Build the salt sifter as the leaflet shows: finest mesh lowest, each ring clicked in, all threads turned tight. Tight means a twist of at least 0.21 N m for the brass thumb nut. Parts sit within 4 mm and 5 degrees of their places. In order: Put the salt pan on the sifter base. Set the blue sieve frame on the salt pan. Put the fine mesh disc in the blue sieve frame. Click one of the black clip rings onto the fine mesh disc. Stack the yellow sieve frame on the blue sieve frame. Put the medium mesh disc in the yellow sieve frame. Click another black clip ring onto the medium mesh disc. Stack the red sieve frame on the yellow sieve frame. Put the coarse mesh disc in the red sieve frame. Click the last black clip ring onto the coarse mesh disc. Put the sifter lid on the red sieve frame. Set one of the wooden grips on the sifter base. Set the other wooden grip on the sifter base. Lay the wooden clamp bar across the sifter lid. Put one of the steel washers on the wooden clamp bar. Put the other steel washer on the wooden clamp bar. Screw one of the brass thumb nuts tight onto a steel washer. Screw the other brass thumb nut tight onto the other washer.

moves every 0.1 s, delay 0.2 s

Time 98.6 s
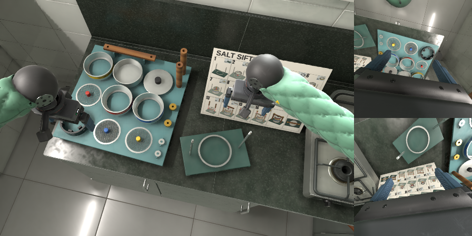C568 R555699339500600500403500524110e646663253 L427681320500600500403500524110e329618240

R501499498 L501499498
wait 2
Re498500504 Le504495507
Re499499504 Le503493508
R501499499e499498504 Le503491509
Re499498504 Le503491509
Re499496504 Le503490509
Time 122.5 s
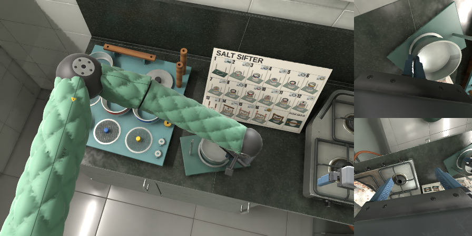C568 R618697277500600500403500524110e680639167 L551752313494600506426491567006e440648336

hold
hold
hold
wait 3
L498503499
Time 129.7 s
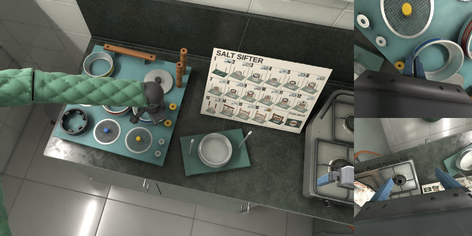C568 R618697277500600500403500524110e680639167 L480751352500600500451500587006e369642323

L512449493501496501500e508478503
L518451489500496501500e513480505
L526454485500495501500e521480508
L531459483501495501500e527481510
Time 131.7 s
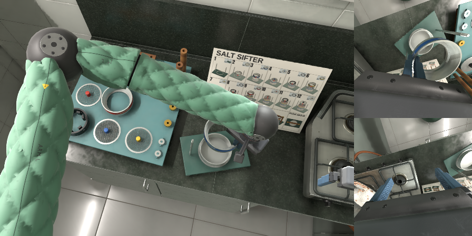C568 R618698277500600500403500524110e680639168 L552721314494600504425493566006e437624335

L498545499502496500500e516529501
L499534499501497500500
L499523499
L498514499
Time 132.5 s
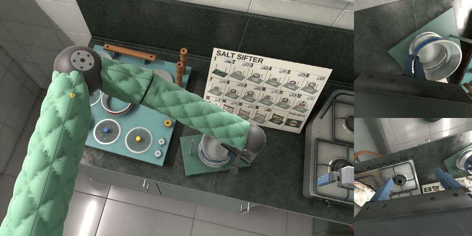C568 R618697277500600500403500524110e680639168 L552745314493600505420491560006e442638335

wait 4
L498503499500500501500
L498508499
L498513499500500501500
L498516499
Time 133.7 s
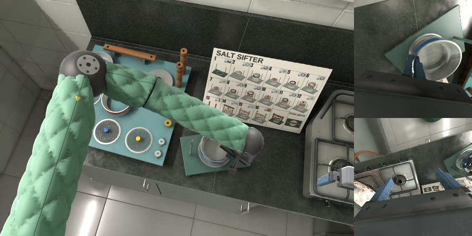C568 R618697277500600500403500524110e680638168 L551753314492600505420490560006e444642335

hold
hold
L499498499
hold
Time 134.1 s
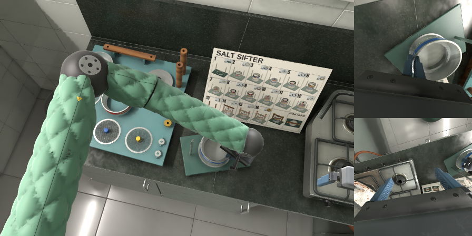C568 R618697277500600500403500524110e680638168 L551753314492600506420490560006e445643335

hold
hold
L499499500500500500514
hold
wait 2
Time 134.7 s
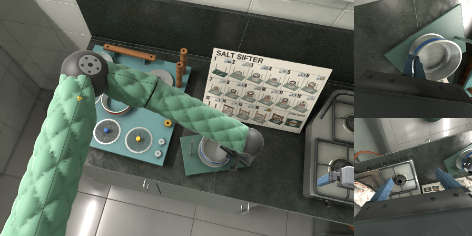C568 R618697277500600500403500524110e680638168 L552753314492600505420490560012e445643335

hold
L498498499
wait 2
L499493499
L499484499
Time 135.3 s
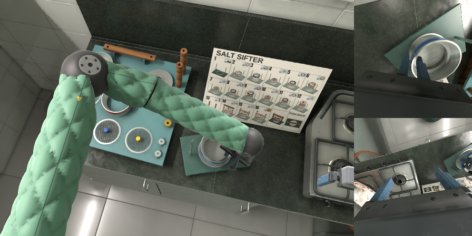C568 R618697277500600500403500524110e680638168 L551753314492599505420490560020e444643335

L497470499
L495459500e494479500
L491451501499500499500e487473500
L485450502e479475500
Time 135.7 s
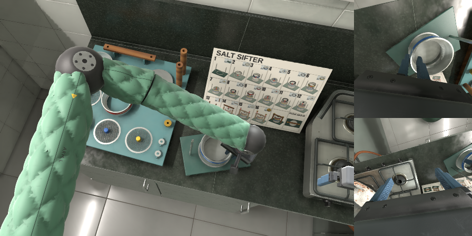C568 R618698277500600500403500524110e680638168 L551741314492600506420490560020e441636335

L475453504e473475499
L467459506
L461467508499500499500
L454474510499499499516
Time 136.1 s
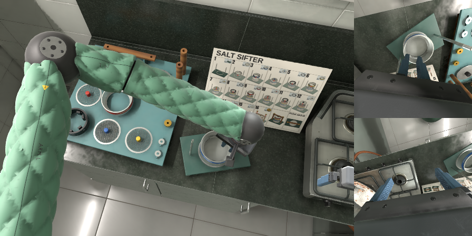C568 R618697277500600500403500524110e680638168 L541722316493600505420491560020e428623335

L450482511e453491494
L448489511499500500500e452493492
L448494510499500499500
L447499510
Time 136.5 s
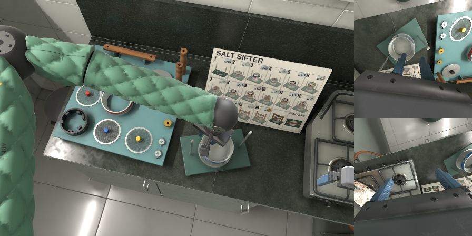C568 R618697277500600500403500524110e680639167 L521714321494600504420493559036e405618332

L448503511e452505488
L449506511499500500500e454507487
L449507511499500499500e452508484
L449509511e454509482
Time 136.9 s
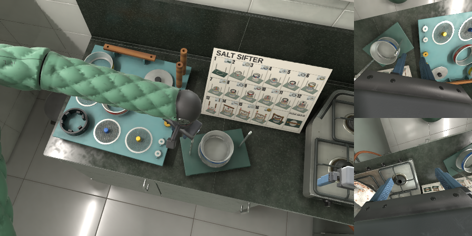C568 R618697277500600500403500524110e680639167 L499715326496600503420495559036e381620326

L449511510e456511481
L450510510500499500500e458512480
L450512510e461512479
L448514510499500499500e461512476
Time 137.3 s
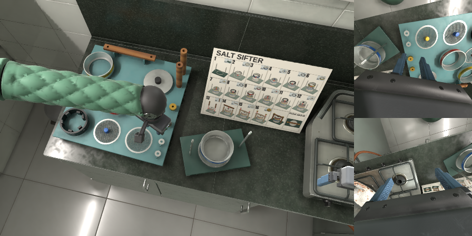C568 R618697277500600500403500524110e680639167 L477720331497600502419496559036e360624317

L450515510e464512476
L451516511e466513476
L451520510e468513476
L453522509499499499500e473515477
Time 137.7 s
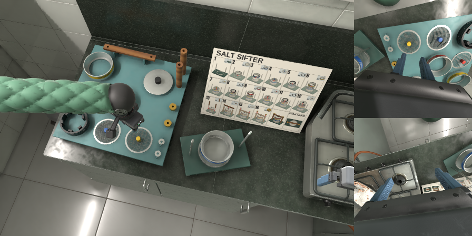C568 R618697277500600500403500524110e680639167 L456727336498600501419498559036e341629305

L455526509e476515479
L460529508e482514484
L470529506e491512492
L480528504500500500500e497512498
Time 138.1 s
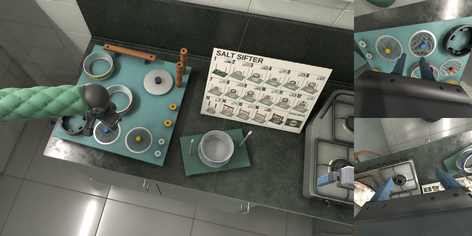C568 R618697277500600500403500524110e680639167 L437738340499600500419499559036e330635294

L490521502e502509503
L496512500e504504505
L499504499
hold
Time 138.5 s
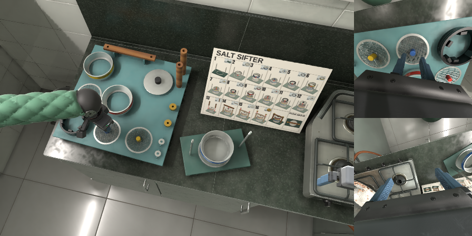C568 R617697277500600500403500524110e680638167 L431748342499600500419500559036e328638293

L500499498
hold
hold
hold
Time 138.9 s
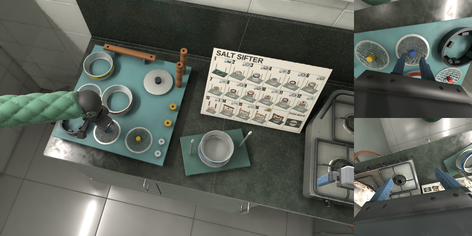C568 R618697277500600500403500524110e680638167 L431748341499600500419499558036e328638293

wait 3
L500504499500500499500
L500510500
L500516500
L500519500
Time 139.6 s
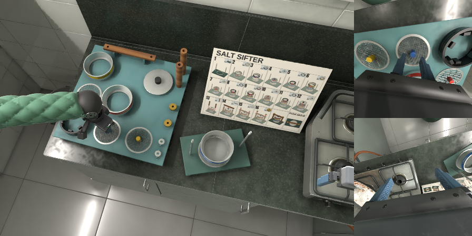C568 R618697277500600500403500524110e680638167 L432751341500600500419500558036e329639294

L499515499
L499510499
L499503499501500499500
hold
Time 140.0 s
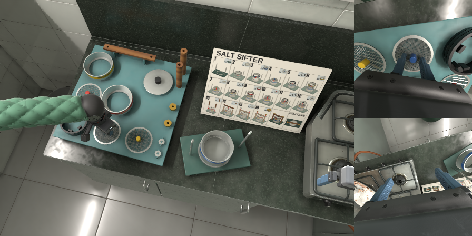C568 R618697277500600500403500524110e680638167 L432758342500600500419500558036e330642295

hold
L500499499500500500464
hold
hold
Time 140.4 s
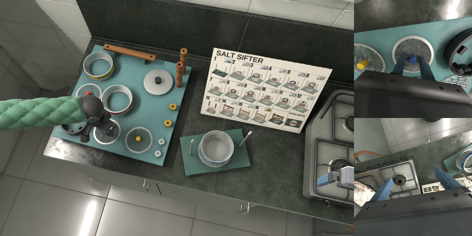C568 R618697277500600500403500524110e680638167 L432758342501600500419500558028e330642295

hold
hold
hold
L499492499
Re500499506 L501483499e503493503
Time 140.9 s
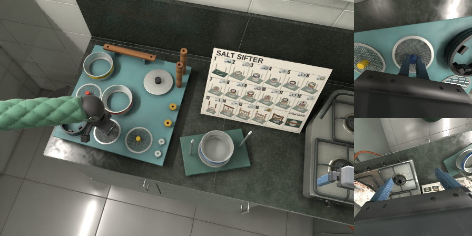C568 R618697277500600500403500524110e680638167 L432758342501600500419500558017e330642295

L510472497500499500500e506487506
Re500501508 L521463496500497500500
L531461494500496500500
L538465492499496500500
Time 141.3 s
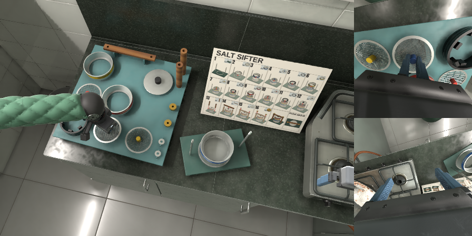C568 R617697277500600500403500524110e680638167 L436747341501600501418500557017e331638296

L542466492500496500500e530485526
L544469492500496500500
L545470492500495500500
L545471491500495500500e537488527
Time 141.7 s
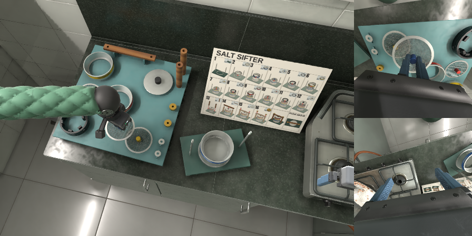C568 R618697277500600500403500524110e680639167 L454733338500600500414500552017e341632304

L545472491500496499500e539486526
L546473491500496499500e540487525
L546474491500496500500e543488525
L546475491500496500500e543488523
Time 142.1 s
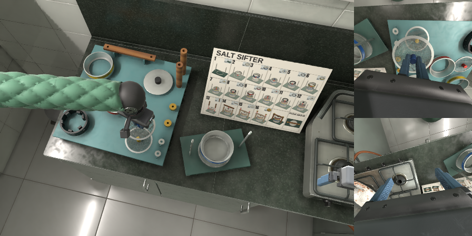C568 R618697277500600500403500524110e680639167 L474721334500600500411500545017e356625314

L546476491500495499500e544489521
L547477491500495499500e546490520
L548479491500496500500e549491520
L549483490500496500500e550492518
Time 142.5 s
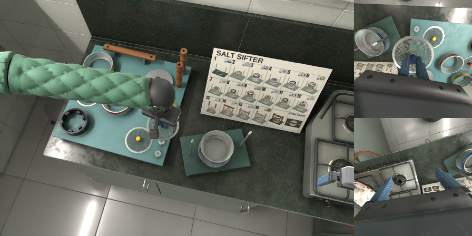C568 R618697277500600500403500524110e680639167 L495711331500600500408500539017e374619323

L550488491500496499500e553496517
L551493490500496499500e555501516
L549504491500496499500e555505514
L547515491500495499500e556510512
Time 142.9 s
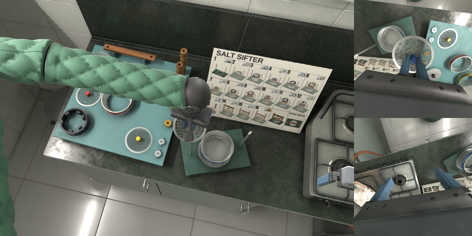C568 R618697277500600500403500524110e680638167 L518706327500600500406500533017e396616330

L540527492500495499500
L531537493500496500500
L519545496501496499500
L511549497501496499500e525533506
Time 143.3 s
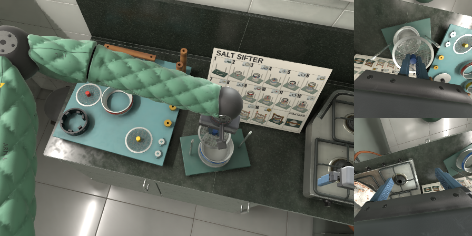C568 R618698277500600500403500524110e680639168 L536717324500600500404500527017e416622334

L505544498500496499500e519529504
L501534498500497500500e513524503
L499524498e510519501
Re500500505 L499513499
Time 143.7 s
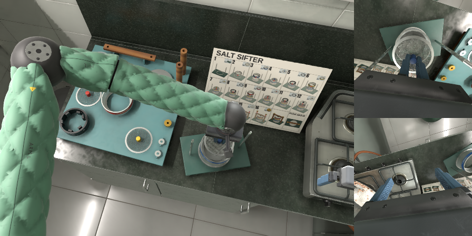C568 R618698277500600500403500524110e680638167 L540737323500600500402500521017e423633336

L498506499
L499499500
hold
hold
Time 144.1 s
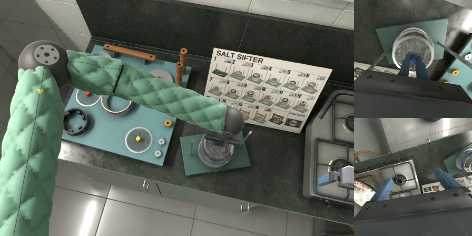C568 R618697277500600500403500524110e680638167 L540741323500600500402500521017e424635336

hold
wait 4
L499503499500499500500
L499509499
L498516498501499499500
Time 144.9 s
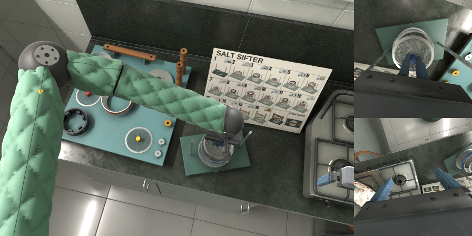C568 R618697277500600500403500524110e680638167 L540741323500600500402500521017e424636336

L498521498
L498522499
L499519499
L499513499
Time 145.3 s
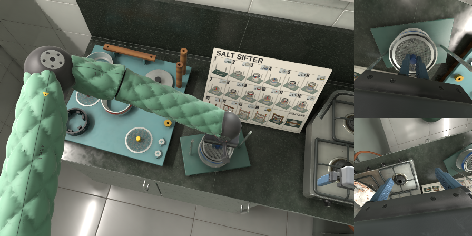C568 R618697277500600500403500524110e680638167 L540750323501600501402501520017e425641336

L499508499
hold
hold
L499499499
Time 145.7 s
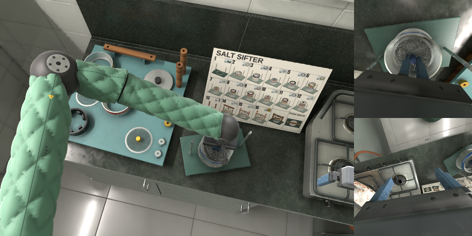C568 R618697277500600500403500524110e680638167 L540755323501600501402501520017e426644336

hold
L499499499500500500514
hold
hold
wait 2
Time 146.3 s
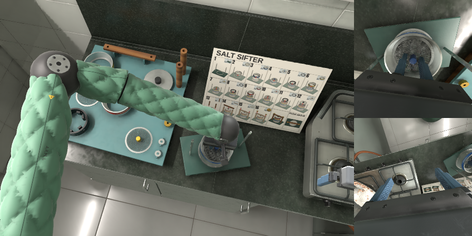C568 R618698277500600500403500524110e680638167 L540755323501600501402500520031e426645336

hold
L499492499e506497500
L498483499
L497469500
L492460500500499500500e493480499
L481456503500497500500e481475498
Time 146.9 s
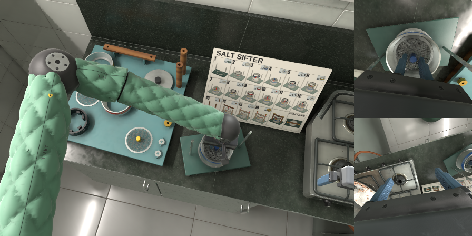C568 R618697277500600500403500524110e680638167 L539750323501600501402500520031e424640336

L468460505500496500500
L458467507500495500500
L452479508499495500540e456490493
L448486510499495500540e453493491
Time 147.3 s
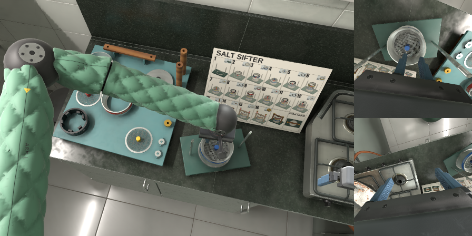C568 R618697277500600500403500524110e680638167 L530733325501600501401501515031e410629334

Re500502506 L448490510500496501540e453494489
L447494509500496501540e454498487
L449497508500495500534e454500485
L448498509500495500500e454502483
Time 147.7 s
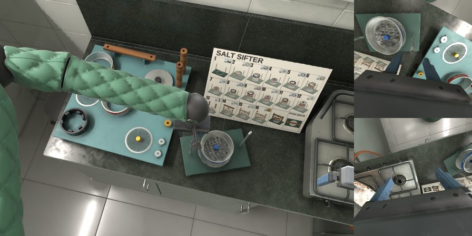C568 R617697277500600500403500524110e680639167 L508728329501600501400501509071e387626329

L447500509500495501500e455504482
L447502509500496501500e457504481
L447504510500496500500e459505479
L447504510500495500500e459506477
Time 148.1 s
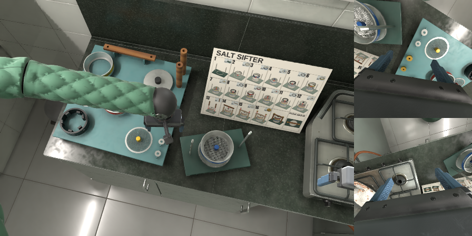C568 R618697277500600500403500524110e680639167 L486727333501600501400501501101e365626320

L448503509500495500500e462506476
L447504509500495501500e463506475
L448504509500496500500e465507474
L447504509500496500500e465508472
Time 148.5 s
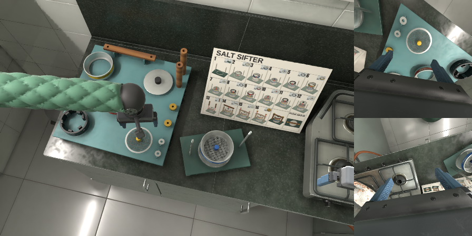C568 R618697277500600500403500524110e680639167 L463730338501600501400501494101e346628308

L447505509500495500500e468507472
L448506509500495501500
L447505510500495501500
L448505509500495500500
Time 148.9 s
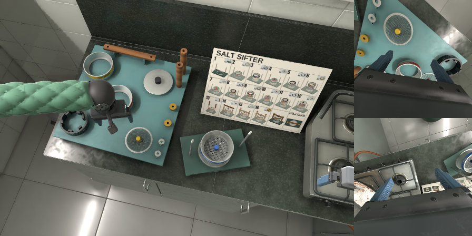C568 R618697277500600500403500524110e680638167 L441732342501600501401501487101e330631294

L449506509500496500500e477506473
L448507509500496500500e481505475
L450506509500496501500e481511475
L457507508500496501500e484516479
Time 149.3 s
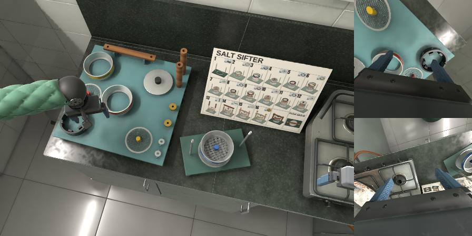C568 R617697277500600500403500524110e680639167 L418735347501600500402501481101e318635280

L465507505500497500500
L478506503500498500500
L488505502
L496502501
